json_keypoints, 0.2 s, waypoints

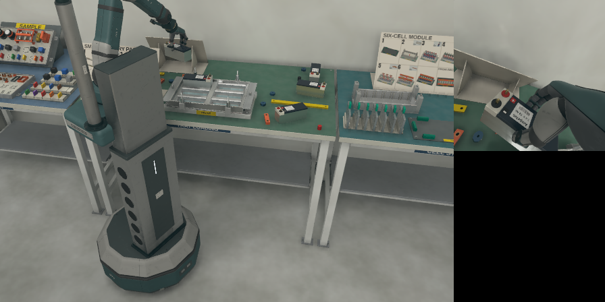R 176 -533 1072, 14 0 -99, -2 -100 0, 49, tips 15 13 125, 21 77 125, 4 77 126. Base. Camera -1262 848 1947, 49 -61 -63, -78 -62 -1
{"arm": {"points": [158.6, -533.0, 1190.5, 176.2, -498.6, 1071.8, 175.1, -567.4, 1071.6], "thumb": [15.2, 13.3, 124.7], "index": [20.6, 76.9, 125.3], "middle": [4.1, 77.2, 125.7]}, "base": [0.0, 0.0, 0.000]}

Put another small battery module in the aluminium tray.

{"arm": {"points": [158.3, -532.4, 1193.7, 175.9, -505.8, 1075.0, 175.1, -559.0, 1074.8], "thumb": [17.0, 33.4, 121.6], "index": [20.9, 65.2, 123.3], "middle": [3.8, 69.7, 123.7]}, "base": [-37.1, -0.6, 0.032]}
